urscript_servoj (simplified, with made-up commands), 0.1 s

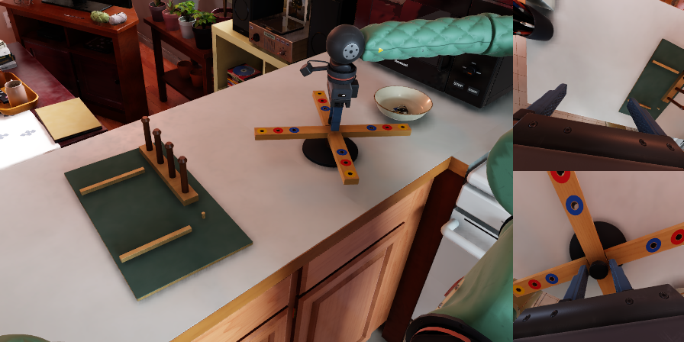R joints 118 62 -108 121 -77 89 12, 642 -310 1011, 0 -1 -100, 70 -71 0, 39. L joints 132 52 -117 75 112 -103 19, 826 523 1244, 0 0 -100, 0 -100 0, 110. Torso joints 555. Camera 44 547 1655, 56 -55 -62, -69 -73 2
right: servoj([2.0515, 1.0900, -1.8937, 2.1116, -1.3390, 1.5526, 0.2078])
right: rq_move(164)
left: servoj([2.3027, 0.9116, -2.0461, 1.3105, 1.9493, -1.7975, 0.3377])
left: rq_move(0)
set_torso([0.555])

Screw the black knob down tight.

right: servoj([2.0344, 1.0927, -1.8741, 2.1118, -1.3458, 1.5595, -0.2880])
